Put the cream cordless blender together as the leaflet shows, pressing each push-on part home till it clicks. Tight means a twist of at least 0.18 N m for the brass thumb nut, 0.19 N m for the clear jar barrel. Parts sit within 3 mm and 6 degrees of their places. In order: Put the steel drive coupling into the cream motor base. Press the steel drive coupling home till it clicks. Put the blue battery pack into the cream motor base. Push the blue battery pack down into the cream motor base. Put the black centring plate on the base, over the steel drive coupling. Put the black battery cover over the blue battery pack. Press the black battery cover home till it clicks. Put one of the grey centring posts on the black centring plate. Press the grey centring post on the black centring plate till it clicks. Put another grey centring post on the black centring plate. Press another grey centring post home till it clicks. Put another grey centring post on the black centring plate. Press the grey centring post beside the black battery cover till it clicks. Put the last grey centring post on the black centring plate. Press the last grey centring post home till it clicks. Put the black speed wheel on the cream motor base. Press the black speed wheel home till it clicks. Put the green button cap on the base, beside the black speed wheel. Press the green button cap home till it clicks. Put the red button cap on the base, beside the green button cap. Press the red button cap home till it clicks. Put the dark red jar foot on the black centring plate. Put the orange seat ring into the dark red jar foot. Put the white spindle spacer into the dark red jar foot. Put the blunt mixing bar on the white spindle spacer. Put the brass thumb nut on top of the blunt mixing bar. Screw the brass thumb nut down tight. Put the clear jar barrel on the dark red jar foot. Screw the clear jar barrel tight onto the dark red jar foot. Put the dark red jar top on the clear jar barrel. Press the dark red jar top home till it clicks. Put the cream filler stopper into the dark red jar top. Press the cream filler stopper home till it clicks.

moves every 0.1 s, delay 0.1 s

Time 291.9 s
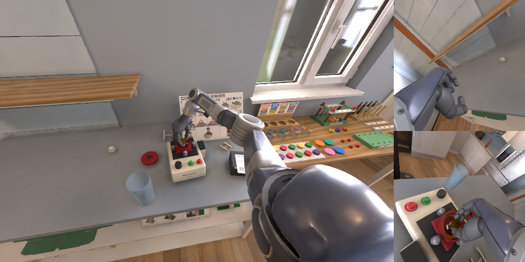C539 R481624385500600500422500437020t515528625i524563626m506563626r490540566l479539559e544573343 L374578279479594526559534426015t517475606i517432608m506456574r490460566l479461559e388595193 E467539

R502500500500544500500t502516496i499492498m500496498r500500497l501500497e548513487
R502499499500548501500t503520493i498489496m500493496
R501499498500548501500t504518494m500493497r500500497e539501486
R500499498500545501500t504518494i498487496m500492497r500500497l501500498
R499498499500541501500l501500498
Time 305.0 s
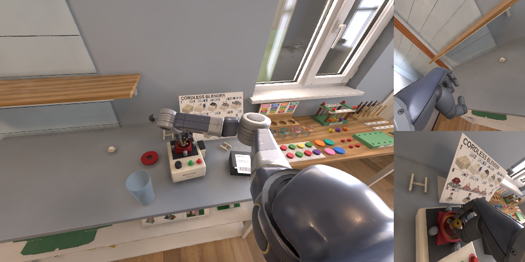C539 R482624385500600500539500592019t514529624i525562626m506563626r490542556l478541551e548571343 L374578279479594526559534426015t517475606i517432608m506456574r490460566l479461559e388594193 E467539

R501498499500465500500t500496500i499504500m500503500e531495494
R501499499500455500500t500495500i500507500m500505500r500499502l501500502
R502499499500452500500t501498500i499505500r500499504l500500503
R501500499500453500500r500497505l501499503e534499487
R501499500500457501500r500499506l501497504e525492490
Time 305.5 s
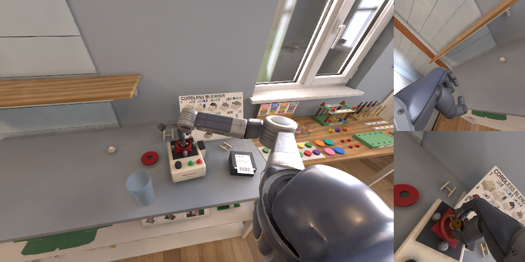C539 R482624385501600500465500594030t514524624i524569626m506569626r490541559l478541554e565571339 L374578279479594526559534426015t517475606i517432608m506456574r490460566l479461559e388595193 E467539

R501499501500461501500m501500500l501498503
R501499500500463501500r500501503l501499503
R501499500500463501500r500500502
R501499500500463500500r500500502
R501500500500461500500l500500501
